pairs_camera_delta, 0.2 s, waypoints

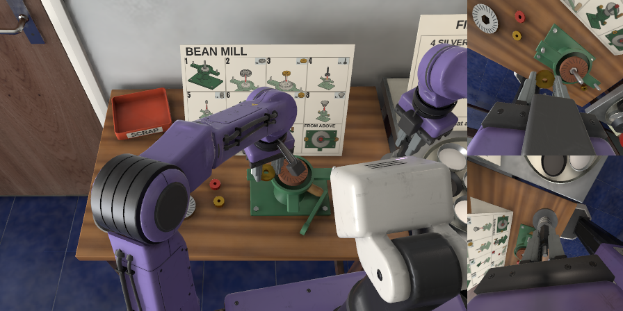R 350 -22 847, 3 54 84, 49 73 -48, 18. L 72 33 928, 3 54 84, 92 -34 18, 36. Base. Camera 979, -3 -54 -84

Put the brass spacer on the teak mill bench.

R: position x=+0 y=-2 z=-1 rotation rx=-0.3 ry=-0.3 rz=-0.2 grip=-17 | L: position x=-75 y=+94 z=+65 rotation rx=-0.4 ry=+0.0 rz=-0.4 grip=-10 | base forward=+1 left=+0 turn_left=+0.0
